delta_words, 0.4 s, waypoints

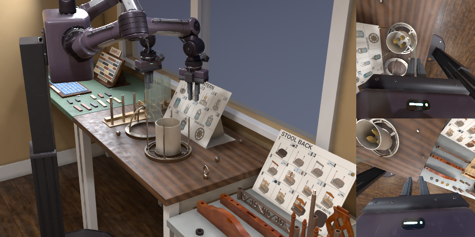R 63 622 1733, 1 100 0, 87 -1 -50, 18. L -129 631 1912, 0 100 -1, -81 -1 -59, 5. Base. Camera 990, 0 38 92, 100 0 0

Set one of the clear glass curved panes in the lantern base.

R right 0 L down 144 away 1 tipaway 1 close 5 B500500500
